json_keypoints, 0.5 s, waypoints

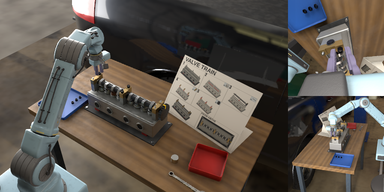R 614 204 193, 0 -1 -100, 99 -11 0, 21. Base. Camera -224 -666 1030, 63 44 -64, 57 -82 0
{"arm": {"points": [614.0, 204.2, 313.2, 594.0, 205.8, 193.2, 634.8, 201.2, 193.3]}, "base": [0.0, 0.0, 0.000]}

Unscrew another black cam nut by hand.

{"arm": {"points": [620.2, 211.9, 312.8, 613.6, 231.0, 192.7, 628.4, 192.7, 192.8]}, "base": [0.0, -0.1, 0.000]}
